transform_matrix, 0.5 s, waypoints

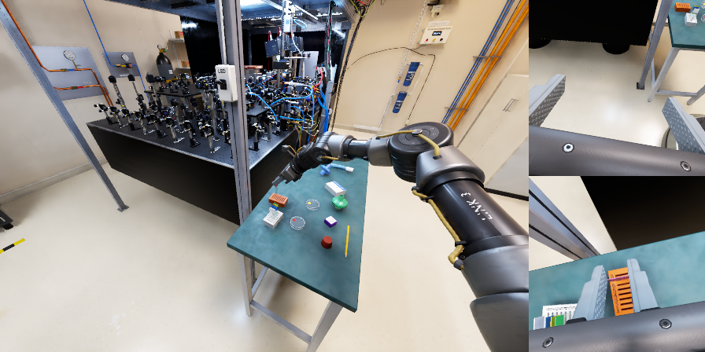R 753 -159 119, 38 51 -77, 80 -60 0, 24. L 305 552 347, 71 -44 -55, -62 -77 -18, 110. Base. Head -8 34. Camera 138 -13 576, 82 -12 -56, -15 -99 0
right matrix: 0.463 0.800 0.382 0.753 0.616 -0.600 0.511 -0.159 0.638 -0.001 -0.770 0.119; gripper: 0.024
left matrix: 0.343 -0.617 0.708 0.305 -0.465 -0.767 -0.442 0.552 0.816 -0.178 -0.550 0.347; gripper: 0.110
base: 0.000 0.000 0.000
head: -0.146 0.599

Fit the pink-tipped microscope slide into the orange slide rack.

right matrix: 0.464 0.799 0.382 0.753 0.615 -0.601 0.511 -0.160 0.638 -0.002 -0.770 0.113; gripper: 0.020
left matrix: 0.343 -0.617 0.709 0.305 -0.465 -0.767 -0.442 0.552 0.816 -0.178 -0.550 0.347
base: 0.000 0.000 0.002
